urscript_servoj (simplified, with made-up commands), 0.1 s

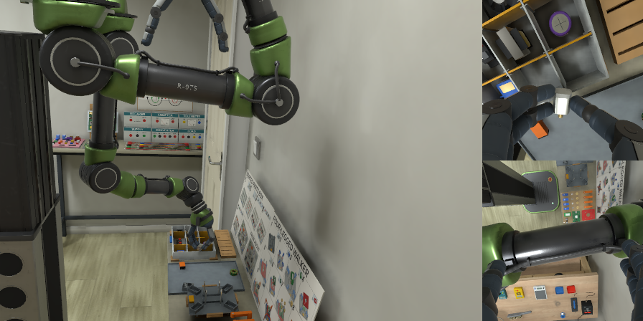R joints -4 76 129 -3 115 2, 274 -202 1619, 0 0 -100, 100 0 0, 126, tips 0 -75 146, 12 74 147, -12 74 147. L joints 31 -13 90 40 -62 106, 381 324 862, 0 -1 -100, 87 -49 0, 15, tips 0 16 144, 12 -16 146, -12 -17 146. Torso joints 829. Base. Camera 235 -981 1625, 20 93 -30, 98 -18 8
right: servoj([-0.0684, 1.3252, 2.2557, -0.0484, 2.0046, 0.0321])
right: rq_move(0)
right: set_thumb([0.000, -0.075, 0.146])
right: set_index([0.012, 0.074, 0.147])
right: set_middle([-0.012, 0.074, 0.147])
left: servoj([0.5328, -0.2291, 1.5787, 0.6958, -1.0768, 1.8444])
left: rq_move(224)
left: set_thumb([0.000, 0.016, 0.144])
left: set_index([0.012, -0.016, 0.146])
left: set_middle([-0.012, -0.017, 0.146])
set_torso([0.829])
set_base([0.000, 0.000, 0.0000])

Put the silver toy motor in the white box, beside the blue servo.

left: servoj([0.5654, -0.2933, 1.6296, 0.5820, -0.8532, 2.1657])
left: rq_move(254)
left: set_thumb([0.000, 0.010, 0.142])
left: set_index([0.012, -0.010, 0.144])
left: set_middle([-0.012, -0.011, 0.144])
set_base([0.000, 0.000, -0.0001])
